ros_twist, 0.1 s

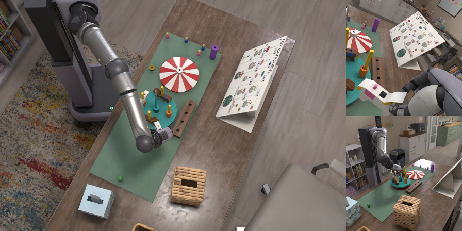R 365 -589 226, -9 25 -96, 95 32 0, 8, tips 13 24 104, 13 52 105, 5 38 53, -8 35 48. Base. Camera 317 -1050 1671, 6 35 -93, 100 -9 4

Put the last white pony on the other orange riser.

twist: {linear: {x: -0.068, y: 0.101, z: 0.037}, angular: {x: 0.04, y: 0.02, z: 1.15}}
gripper: {position: 0.000}
thumb: {thumb_x: 0.000, thumb_y: 0.000, thumb_z: 0.000}
index: {index_x: 0.000, index_y: 0.000, index_z: 0.000}
middle: {middle_x: 0.000, middle_y: 0.000, middle_z: 0.000}
ring: {ring_x: 0.000, ring_y: 0.000, ring_z: 0.000}
cmd_vel: {linear: {x: 0.000, y: 0.000}, angular: {z: 0.00}}
